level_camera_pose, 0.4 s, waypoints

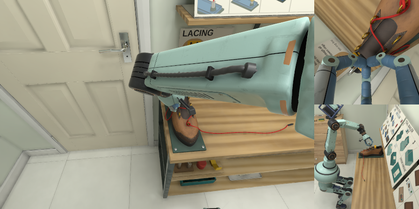R 88 355 385, 42 74 53, -89 46 6, 1, tips 0 -8 131, 8 4 133, -8 4 133. Base. Head -5 46. Camera 1305, 0 72 70, 100 0 0
R522589346542574553411546506001t500500500i500500500m500500500 B500500500 E500500

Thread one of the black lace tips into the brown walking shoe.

R523590347533578553408538501001t500501499i495498497m505498497 B501500500 E499500
